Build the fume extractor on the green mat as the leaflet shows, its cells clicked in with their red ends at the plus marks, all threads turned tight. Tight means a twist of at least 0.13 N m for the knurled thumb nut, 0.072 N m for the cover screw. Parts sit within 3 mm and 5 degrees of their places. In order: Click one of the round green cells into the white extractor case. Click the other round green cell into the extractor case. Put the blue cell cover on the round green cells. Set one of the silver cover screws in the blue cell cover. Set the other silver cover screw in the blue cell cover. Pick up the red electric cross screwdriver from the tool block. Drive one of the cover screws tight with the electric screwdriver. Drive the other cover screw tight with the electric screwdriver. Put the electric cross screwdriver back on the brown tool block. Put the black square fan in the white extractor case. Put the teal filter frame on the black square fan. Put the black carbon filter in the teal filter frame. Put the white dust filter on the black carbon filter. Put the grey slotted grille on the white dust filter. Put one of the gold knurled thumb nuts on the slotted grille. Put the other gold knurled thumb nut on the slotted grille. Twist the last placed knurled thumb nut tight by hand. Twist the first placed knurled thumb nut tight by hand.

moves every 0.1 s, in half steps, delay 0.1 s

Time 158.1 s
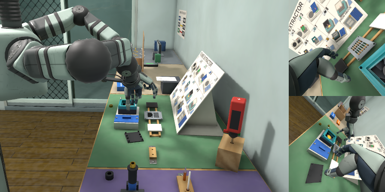C521 R490593459499600500526500596057t513505605i520574606m506574605r492534555e472530369 L507609522498600500400498498071t513501605i520419605m505418605r492467555e428523542

L528534533498500498500t500499500i500501500m500502500r500499500
L514518516t500495500i500503500m500504500r500499499
L503504506500500498500t500504499i500498499m500499500r500500501
L496498500
hold
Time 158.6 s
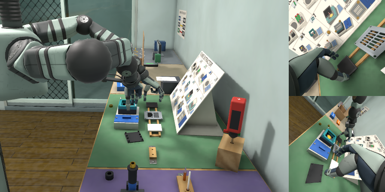C521 R490593459499600500526500596057t513505605i520574606m506574605r492534555e472530369 L513615528499600499400499497066t513499605i520421605m505421605r492466555e429529542

L496500500
L498512500500498500500
L498526500
L498530500500498498500
L498526500
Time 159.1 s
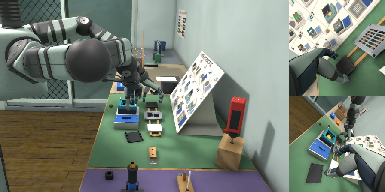C521 R490593459499600500526500596057t513505605i520574606m506574605r492534555e472530369 L513619528499600499400499496070t513502605i520420605m505419606r492466556e430532541

L496514500
hold
hold
L498498500
hold
Lt500498500i500503500m500501500
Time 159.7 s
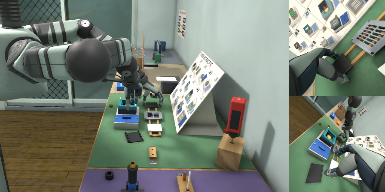C521 R490593459499600500526500596057t513505605i520574606m506574605r492534555e472530369 L513622528500600499400500496070t513502605i520420605m505419606r492466556e431533541

Lt500495500i500506500m500505500
Li500506500
Lt500495500i500506500m500505500
Lt500496500i500506500m500505500
Lt500495500i500506500m500505500
Lt500501500i500501500m500505500
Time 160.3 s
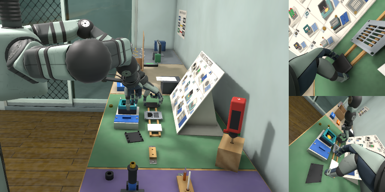C521 R490593459499600500526500596057t513505605i520574606m506574605r492534555e472530369 L513622528500600499400500496056t513496605i520428605m505427606r492466556e431533541

Lt500501500m500505500
Lt500497500i500502500m500501499
Lt500490500i500504500m500501499r500500498
L496494500t500488500i500505500m500502499
L494466497t500490500r500500497
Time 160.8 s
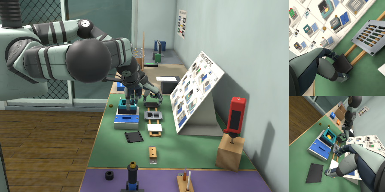C521 R490593459499600500526500596057t513505605i520574606m506574605r492534555e472530369 L513621528500600499400500496054t513495605i520429605m505429605r492466555e430533541

L487436491i500506500m500505500e489458507
L466422472r500500498e481440510
L446426452502502500500t501491500r500500498e475432507
L432442435e476438501
L425458428500502502500i499505500m500504499r500500498
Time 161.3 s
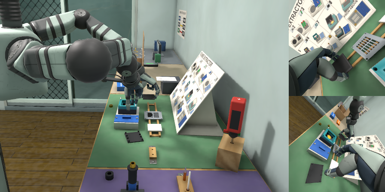C521 R490593459499600500526500596057t513505605i520574605m506574605r492534555e472530369 L505605521501600500400501497053t513495605i520430605m505429605r492466551e425517544

L422476423498504502500
L422488423r500499498
L432502434500502500500
L448510450
L471508473r500499498
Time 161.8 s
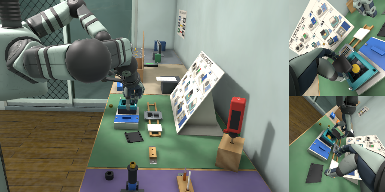C521 R490593458499600500526500596057t513505605i520574605m506574605r492534555e472530369 L487601502500600500400500499053t513495605i520430605m505429605r492465549e423509539

L487504491
L496500500
hold
hold
L500504500500498500500
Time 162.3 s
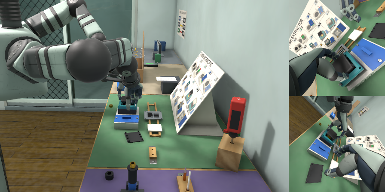C521 R490593459499600500526500596057t513505605i520574606m506574605r492534555e472530369 L485602499500600500400500499053t513495605i520430605m505429605r492465547e423509539

L502512500500496500500
L500514502500496500500
L498512502
L498508500500498500500
hold
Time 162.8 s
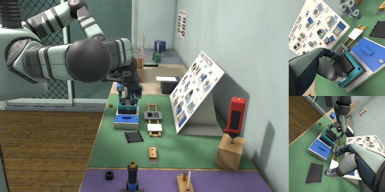C521 R490593459499600500526500596057t513505605i520574606m506574605r492534555e472530369 L486605499500600500400500497053t513495605i520430605m505429605r492465547e425511538

hold
hold
Rt500497500i500503500m500503500 Lt500493500i500504500m500502500r500499500
Rt500494500i500506500m500507500 Lt500498500i500501500m500501500r500499500
Rt500494500i500506500 Lt500501500i500499500m500499500r500501500
Lr500501500
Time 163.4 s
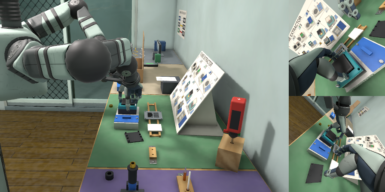C521 R490593459499600500526500596067t513500605i520579606m506579605r492534555e472530369 L486605499500600500400500496055t513496604i520430605m505429605r492464547e425511537

Li500499500m500498500
Lt500501500i500498500
Lt500503500i500496500m500496500
Lt500505500i500491500m500492500r500501502
Li500491500m500491500r500501504
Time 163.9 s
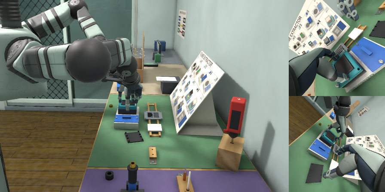C521 R490593458499600500526500596070t513498605i520580606m506581605r492534555e472530369 L486605499500600500400500496062t513499605i520425605m505425605r492465547e425511537

Lt500502500m500493501r500502505
R500500502500498498500 L496496502i500499500r500501505
R517512508500492498500 L496472502500502500500t500499500i500502500m500501500r500500504
R536526516500486500500 L497448508500508500500m500503500r500499503
R559540525500480500500 L500434530500526500500t500499500e457472547
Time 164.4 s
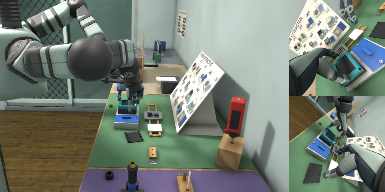C521 R494595460500600500521500598070t513498605i520580606m506581605r492534555e474529372 L486600500500600500400500498068t513501605i520421605m505420605r492466554e423508538

R574550534500474500500 L502434554500546500500t500499500r500500501
R577560535500472498500 L504442572500562500500
R568564532500476498500 L503452578500568498500
R549558520500484498500 L503464576498570498500
R529544511502490500500 L502470572500568500500
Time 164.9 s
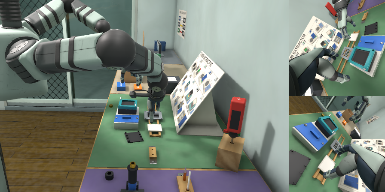C521 R512611468500600499500501600070t513498605i520580606m506581605r492534555e485528389 L487587517500600499413500549066t513500605i520421605m505421605r492466555e408506556

R512524503 L501480558500554500500
R502506500500498498500 L499486540500540500500
R496498500500500498500 L497494523500522500500
hold
hold
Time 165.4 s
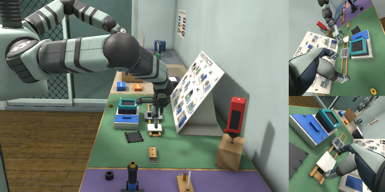C521 R514614468500600500498500600070t513498605i520580606m506581605r492534555e486529392 L488584527500600499432500573066t513500605i520421605m505421605r492466555e407508559

hold
hold
R498512498
R498526498498500500500
R498530498
R498526500
